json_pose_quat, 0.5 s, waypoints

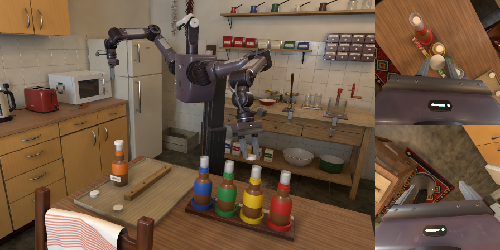R 488 -337 424, 0 0 -100, 0 -100 0, 110. L 83 736 262, -3 38 -92, 100 9 0, 39. Base. Camera 613 1502 646, -33 -90 -29, -94 33 3
{"right": {"position": [0.488, -0.337, 0.424], "rotation": [0.000, 1.000, 0.000, -0.001], "gripper": 0.110}, "left": {"position": [0.083, 0.736, 0.262], "rotation": [0.144, -0.663, -0.723, -0.133], "gripper": 0.039}, "base": [0.000, 0.000, 0.000]}

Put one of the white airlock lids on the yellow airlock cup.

{"left": {"position": [0.082, 0.750, 0.256], "rotation": [0.145, -0.662, -0.723, -0.133], "gripper": 0.030}}
